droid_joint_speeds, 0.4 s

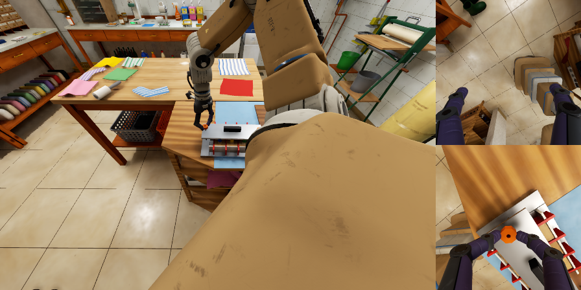R joints -42 134 10 106 -43 19 -126, 350 -463 115, 0 0 -100, -16 -99 0, 21, tips 0 -19 146, 0 19 146. L joints -18 146 36 111 -69 49 -122, 330 336 340, 0 0 -100, 0 -100 0, 126, tips 0 75 146, 0 -74 147. Torso joints 580. Base. Head -60 50. Camera 55 -67 565, 32 -55 -77, -87 -50 0

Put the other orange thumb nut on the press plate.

[-0.07, -0.01, 0.01, -0.02, 0.04, -0.04, 0.00, 0.95, 0.000, 0.000, 0.000, 0.000, 0.000, 0.000, 0.00, 0.00, 0.00, 0.00, 0.00, 0.00, 0.00, 0.00, 0.000, 0.000, 0.000, 0.000, 0.000, 0.000, 0.000, 0.000, 0.000, 0.000, 0.00, 0.00]
